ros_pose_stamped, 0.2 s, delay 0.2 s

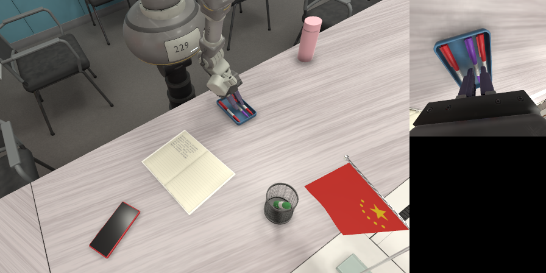R 382 73 31, 32 25 -92, -1 97 26, 16. Camera 955 -345 762, -56 25 -79, 53 84 -11
pose: {position: {x: 0.3821, y: 0.0726, z: 0.0312}, orientation: {x: 0.018, y: 0.979, z: 0.128, w: 0.159}}
gripper: {position: 0.0156}

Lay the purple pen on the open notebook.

pose: {position: {x: 0.3847, y: 0.0731, z: 0.0245}, orientation: {x: 0.018, y: 0.979, z: 0.128, w: 0.160}}
gripper: {position: 0.0126}
